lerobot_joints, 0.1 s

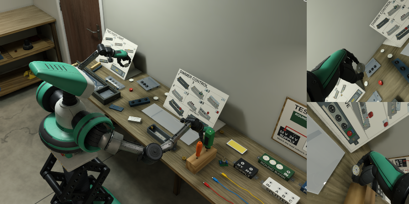R joints 56 43 -41 64 33 -60 7, 654 -441 920, -1 -34 -94, 100 -1 0, 19, tips 15 22 124, 15 70 126, 7 43 72, -10 40 64, -21 40 58. L joints 56 49 -22 102 53 -74 4, 600 277 1165, 35 3 -94, -88 35 -32, 19, tips 15 -24 124, 15 -70 125, 7 -45 63, -10 -43 56, -22 -42 51. Torso joints 301. Base. Camera -459 -1142 2232, 53 57 -62, 74 -67 2
{"right_j1.pos": 55.6, "right_j2.pos": 43.1, "right_j3.pos": -41.2, "right_j4.pos": 63.8, "right_j5.pos": 33.2, "right_j6.pos": -60.3, "right_j7.pos": 6.6, "right_grip.pos": 20, "right_thumb_x.pos": 15.2, "right_thumb_y.pos": 22.3, "right_thumb_z.pos": 124.2, "right_index_x.pos": 15.1, "right_index_y.pos": 69.5, "right_index_z.pos": 125.6, "right_middle_x.pos": 6.5, "right_middle_y.pos": 43.4, "right_middle_z.pos": 71.7, "right_ring_x.pos": -9.7, "right_ring_y.pos": 40.1, "right_ring_z.pos": 63.9, "right_little_x.pos": -21.4, "right_little_y.pos": 39.6, "right_little_z.pos": 57.9, "left_j1.pos": 55.7, "left_j2.pos": 48.8, "left_j3.pos": -22.1, "left_j4.pos": 102.3, "left_j5.pos": 53.1, "left_j6.pos": -74.2, "left_j7.pos": 4.4, "left_grip.pos": 20, "left_thumb_x.pos": 14.7, "left_thumb_y.pos": -23.6, "left_thumb_z.pos": 124.3, "left_index_x.pos": 15.5, "left_index_y.pos": -70.2, "left_index_z.pos": 124.9, "left_middle_x.pos": 6.6, "left_middle_y.pos": -44.8, "left_middle_z.pos": 62.7, "left_ring_x.pos": -10.0, "left_ring_y.pos": -43.1, "left_ring_z.pos": 56.1, "left_little_x.pos": -22.0, "left_little_y.pos": -41.6, "left_little_z.pos": 50.6, "t1.pos": 300.8, "forward.pos": 0.0, "left.pos": 0.0, "turn_left.pos": 0.0}

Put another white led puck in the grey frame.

{"right_j1.pos": 57.3, "right_j2.pos": 43.8, "right_j3.pos": -40.5, "right_j4.pos": 65.5, "right_j5.pos": 34.0, "right_j6.pos": -63.3, "right_j7.pos": 5.8, "right_grip.pos": 4, "right_thumb_x.pos": 16.2, "right_thumb_y.pos": 33.8, "right_thumb_z.pos": 122.2, "right_index_x.pos": 16.2, "right_index_y.pos": 57.8, "right_index_z.pos": 122.6, "right_middle_x.pos": 6.5, "right_middle_y.pos": 43.4, "right_middle_z.pos": 68.8, "right_ring_x.pos": -9.7, "right_ring_y.pos": 40.2, "right_ring_z.pos": 61.0, "right_little_x.pos": -20.4, "right_little_y.pos": 39.6, "right_little_z.pos": 56.3, "left_j1.pos": 55.7, "left_j2.pos": 48.8, "left_j3.pos": -22.1, "left_j4.pos": 102.2, "left_j5.pos": 53.1, "left_j6.pos": -74.2, "left_j7.pos": 4.4, "left_grip.pos": 4, "left_thumb_x.pos": 15.9, "left_thumb_y.pos": -34.1, "left_thumb_z.pos": 122.1, "left_index_x.pos": 16.7, "left_index_y.pos": -59.5, "left_index_z.pos": 122.3, "left_middle_x.pos": 6.6, "left_middle_y.pos": -44.8, "left_middle_z.pos": 62.7, "left_ring_x.pos": -10.1, "left_ring_y.pos": -42.9, "left_ring_z.pos": 56.0, "left_little_x.pos": -21.7, "left_little_y.pos": -41.6, "left_little_z.pos": 50.5, "t1.pos": 300.8, "forward.pos": 0.0, "left.pos": 0.0, "turn_left.pos": 0.0}
